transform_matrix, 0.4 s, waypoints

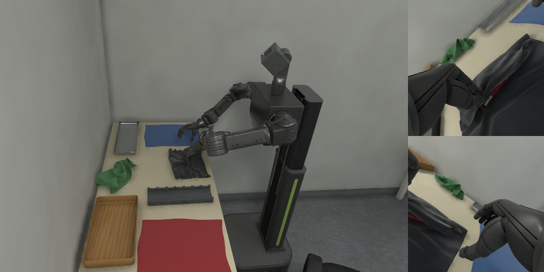R 453 -243 90, 39 19 -90, 91 7 41, 60, tips 13 3 105, 18 75 105, 3 76 105, -10 76 102, -23 75 92. L 456 -71 53, 7 -5 -100, -100 0 -7, 0, tips 11 -32 105, 14 -43 105, 3 -40 106, -11 -38 102, -23 -40 92. Base. Camera 636 1297 1069, -16 -84 -52, -99 14 7
right matrix: -0.139 0.911 0.388 0.453 0.979 0.067 0.194 -0.243 0.151 0.407 -0.901 0.090; gripper: 0.060; thumb: 0.013 0.003 0.105; index: 0.018 0.075 0.105; middle: 0.003 0.076 0.105; ring: -0.010 0.076 0.102; little: -0.023 0.075 0.092
left matrix: -0.003 -0.998 0.067 0.456 -0.999 -0.001 -0.052 -0.071 0.052 -0.068 -0.996 0.053; gripper: 0.000; thumb: 0.011 -0.032 0.105; index: 0.014 -0.043 0.105; middle: 0.003 -0.040 0.106; ring: -0.011 -0.038 0.102; little: -0.023 -0.040 0.092
base: 0.000 0.000 0.000

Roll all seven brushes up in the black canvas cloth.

right matrix: -0.093 0.966 0.241 0.471 0.984 0.052 0.172 -0.235 0.154 0.253 -0.955 0.080; gripper: 0.030; thumb: 0.013 0.018 0.105; index: 0.018 0.058 0.105; middle: 0.003 0.060 0.105; ring: -0.010 0.060 0.102; little: -0.024 0.063 0.092
left matrix: -0.003 -0.998 0.067 0.455 -0.999 0.000 -0.053 -0.072 0.053 -0.067 -0.996 0.053; thumb: 0.015 -0.053 0.096; index: 0.016 -0.031 0.100; middle: 0.004 -0.033 0.103; ring: -0.011 -0.039 0.102
